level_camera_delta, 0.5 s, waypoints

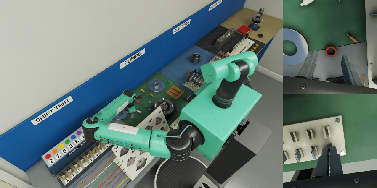R 348 1243 792, 0 100 0, 70 0 71, 3. L -101 1133 748, 0 100 0, 40 0 -92, 45. Base. Camera 1273, -2 77 64, 100 2 0

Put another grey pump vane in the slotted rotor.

R494474503501499500497 L500500500 B500500500
